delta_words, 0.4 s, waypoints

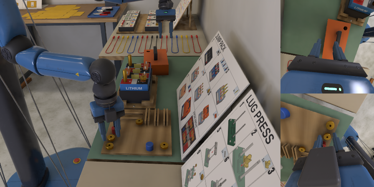R -119 535 656, 0 100 0, -93 0 -37, 36. L 110 409 1247, -1 91 -41, -100 0 3, 40. Base. Camera 570, -2 51 86, 100 4 0

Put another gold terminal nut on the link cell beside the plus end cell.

R down 12 tipaway 0 close 24 L right 0 B500500500
